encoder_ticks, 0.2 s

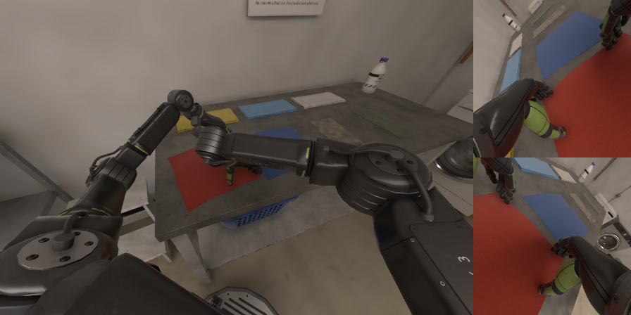R joints 95 -20 -96 74 -116 101 -64, 430 176 875, 0 0 -100, 92 -40 0, 78, tips 15 0 125, 21 93 125, 4 93 125, -12 94 122, -28 95 107. L joints 49 50 -25 85 75 -82 -24, 548 336 875, 1 1 -100, -77 64 0, 78, tips 15 -1 124, 21 -93 126, 4 -93 125, -12 -94 122, -27 -91 108. Torso joints 320. Camera 96 38 1293, 66 31 -68, 42 -91 0
3129,1816,955,2895,725,3197,1323,78,15,0,125,21,93,125,4,93,125,-12,94,122,-28,95,107,2608,2619,1758,3019,2898,1118,1774,78,15,-1,124,21,-93,126,4,-93,125,-12,-94,122,-27,-91,108,320

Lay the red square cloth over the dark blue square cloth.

3125,1815,953,2892,726,3193,1321,78,15,0,125,21,94,126,4,93,125,-13,94,122,-28,95,107,2609,2616,1753,3013,2896,1115,1772,78,15,0,124,21,-93,125,4,-94,126,-12,-94,122,-28,-95,107,319
